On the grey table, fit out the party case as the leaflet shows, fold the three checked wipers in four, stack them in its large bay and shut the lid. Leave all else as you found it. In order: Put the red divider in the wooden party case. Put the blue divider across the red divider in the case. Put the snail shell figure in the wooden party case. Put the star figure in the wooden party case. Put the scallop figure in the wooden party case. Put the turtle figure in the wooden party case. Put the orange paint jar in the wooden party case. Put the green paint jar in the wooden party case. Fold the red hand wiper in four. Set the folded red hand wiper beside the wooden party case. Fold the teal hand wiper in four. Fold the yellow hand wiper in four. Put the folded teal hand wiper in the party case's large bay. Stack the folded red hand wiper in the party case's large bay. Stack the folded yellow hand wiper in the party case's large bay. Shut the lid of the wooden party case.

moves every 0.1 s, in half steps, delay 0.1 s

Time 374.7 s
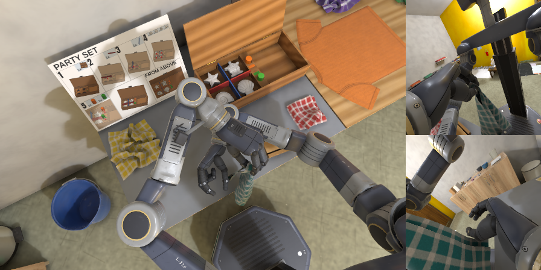C572 R509697271535520409407500464025t515527624i523567625m506567625r490540566l479539560e588697302 L528655279532581451420551532000t516457622i524446624m506448624r490457556l478458551e466646247

hold
hold
hold
hold
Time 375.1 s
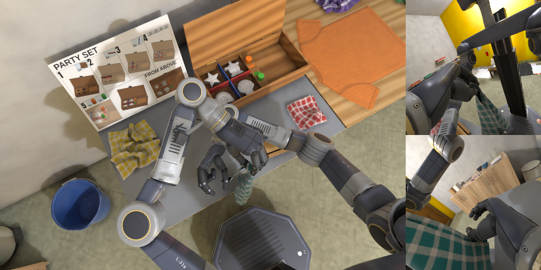C572 R509697271535520409407500464025t515527624i523567625m506567625r490540566l479539560e588697302 L528655279532581451420551532000t516457622i524446624m506448624r490457556l478458551e466646247

hold
hold
hold
hold
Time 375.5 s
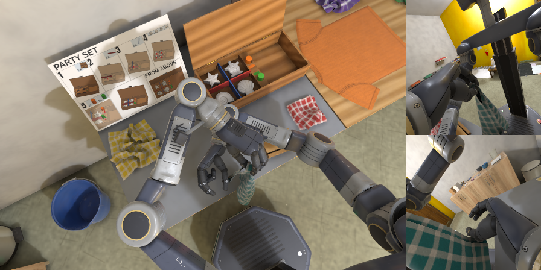C572 R509697271535520409407500464025t515527624i523567625m506567625r490540566l479539560e588697302 L528655279532581451420551532000t516457622i524446624m506448624r490457556l478458551e466646247

hold
hold
hold
hold
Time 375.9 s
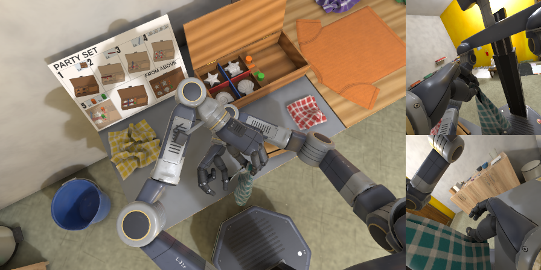C572 R509697271535520409407500464025t515527624i523567625m506567625r490540566l479539560e588697302 L528655279532581451420551532000t516457622i524446624m506448624r490457556l478458551e466646247

hold
hold
hold
hold
